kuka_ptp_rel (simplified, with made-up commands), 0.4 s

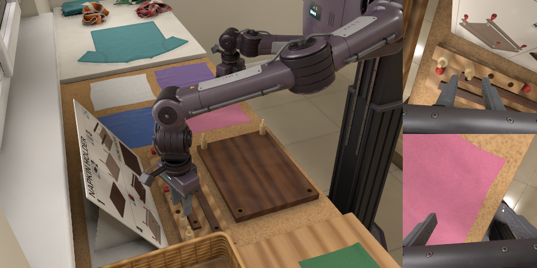R joints -29 -7 19 127 21 -98 24, 270 -338 61, 0 0 -100, -90 -43 0, 110. L joints 81 17 -104 41 -73 6 135, 624 211 99, 0 0 -100, 34 -94 0, 38. Torso joints 795. Base. Camera 763 900 814, -23 -78 -58, -95 32 -5

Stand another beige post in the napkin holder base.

L: PTP_REL {A1 -3.78, A2 -4.29, A3 -1.64, A4 -8.57, A5 3.12, A6 1.75, A7 -3.13}
